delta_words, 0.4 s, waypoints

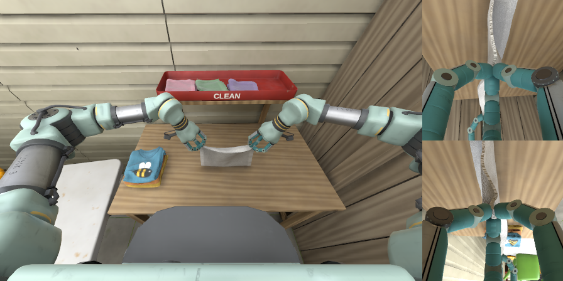R 192 488 403, -38 92 11, -54 -12 -83, 3, tips 0 -9 142, 8 5 143, -8 6 143. L -53 487 405, 37 92 10, -52 12 84, 0, tips 0 8 143, 6 -4 143, -6 -4 142. Base. Head 0 48. Camera 703, 0 75 67, 100 0 0

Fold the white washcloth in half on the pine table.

R down 39 near 52 tipnear 2 open 26t500524483i470482470m531481471 L left 1 down 40 near 52 tipnear 2 open 31t500476483i469518469m529518471 B500500500
